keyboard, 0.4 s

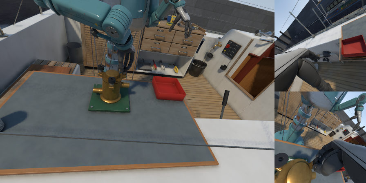R -4 288 501, 0 100 -1, 46 1 89, 19, tips 16 30 124, 24 64 125, 6 65 124. L 297 179 854, 0 100 0, -74 0 67, 96, tips 15 12 123, 21 -106 124, 4 -106 125. Base. Camera 464, 12 63 77, 98 -19 0

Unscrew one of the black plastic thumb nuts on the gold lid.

R> s1 q20 thumb -1 -21 7 index 2 11 3 middle 0 9 3
